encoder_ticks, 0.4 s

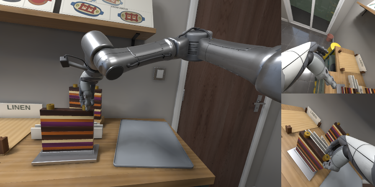R joints 98 55 -92 117 63 -79 104, 671 -127 214, 0 -1 -100, 96 -27 0, 31, tips 15 27 134, 25 74 136, 7 74 136, -11 75 132. L joints 93 82 -59 125 -108 88 -23, 574 227 371, 64 -49 -59, -36 -87 33, 104, tips 9 10 133, 25 -112 135, 7 -113 135, -11 -113 131. Torso joints 717. Base. Camera 195 89 386, 66 -72 -21, -72 -69 9
3166,2670,1001,3376,2760,1147,3227,31,15,27,134,25,74,136,7,74,136,-11,75,132,3100,2984,1377,3469,820,3048,1791,104,9,10,133,25,-112,135,7,-113,135,-11,-113,131,717,0,0,2048

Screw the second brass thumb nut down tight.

3164,2674,1003,3377,2760,1153,3225,19,16,34,135,25,67,136,7,67,136,-11,67,132,3101,2983,1377,3469,819,3049,1792,104,9,10,133,25,-112,135,7,-113,135,-11,-113,131,717,0,0,2048
